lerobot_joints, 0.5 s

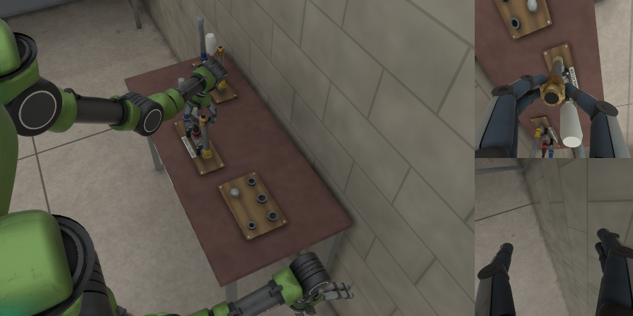R joints 0 8 92 0 -106 9, 582 -235 1007, 55 -11 -83, 82 -13 56, 126, tips 0 -75 146, 12 74 147, -12 74 147. L joints 30 40 43 -28 -104 -55, 557 544 998, 7 -4 -100, -91 40 -9, 25, tips 0 22 145, 12 -20 146, -12 -19 146. Torso joints 830. Base. Camera 214 -511 2129, 26 58 -78, 90 -43 -1
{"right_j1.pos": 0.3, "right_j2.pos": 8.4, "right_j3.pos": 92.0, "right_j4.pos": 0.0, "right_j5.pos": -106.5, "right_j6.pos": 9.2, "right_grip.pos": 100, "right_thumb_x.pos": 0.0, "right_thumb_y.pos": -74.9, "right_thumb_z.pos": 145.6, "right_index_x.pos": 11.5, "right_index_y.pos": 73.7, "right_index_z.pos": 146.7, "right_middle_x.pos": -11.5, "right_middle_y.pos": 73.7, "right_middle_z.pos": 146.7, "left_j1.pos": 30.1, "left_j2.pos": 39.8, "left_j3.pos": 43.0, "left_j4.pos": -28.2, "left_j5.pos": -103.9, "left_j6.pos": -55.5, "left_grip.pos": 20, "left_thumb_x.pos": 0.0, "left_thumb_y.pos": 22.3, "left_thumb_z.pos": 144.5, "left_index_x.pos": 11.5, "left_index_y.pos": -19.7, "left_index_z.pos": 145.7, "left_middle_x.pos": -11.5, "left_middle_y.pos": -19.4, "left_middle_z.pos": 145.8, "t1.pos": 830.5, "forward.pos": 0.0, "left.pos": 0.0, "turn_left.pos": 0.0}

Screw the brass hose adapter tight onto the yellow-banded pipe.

{"right_j1.pos": 0.3, "right_j2.pos": 8.4, "right_j3.pos": 92.1, "right_j4.pos": 0.1, "right_j5.pos": -106.5, "right_j6.pos": 9.1, "right_grip.pos": 100, "right_thumb_x.pos": 0.0, "right_thumb_y.pos": -74.8, "right_thumb_z.pos": 145.6, "right_index_x.pos": 11.5, "right_index_y.pos": 73.6, "right_index_z.pos": 146.8, "right_middle_x.pos": -11.5, "right_middle_y.pos": 73.6, "right_middle_z.pos": 146.8, "left_j1.pos": 29.9, "left_j2.pos": 25.3, "left_j3.pos": 67.5, "left_j4.pos": -29.0, "left_j5.pos": -71.1, "left_j6.pos": -124.0, "left_grip.pos": 8, "left_thumb_x.pos": 0.0, "left_thumb_y.pos": -2.8, "left_thumb_z.pos": 133.9, "left_index_x.pos": 11.5, "left_index_y.pos": -2.4, "left_index_z.pos": 139.2, "left_middle_x.pos": -11.5, "left_middle_y.pos": -1.8, "left_middle_z.pos": 139.1, "t1.pos": 830.6, "forward.pos": 0.1, "left.pos": -0.1, "turn_left.pos": 0.0}
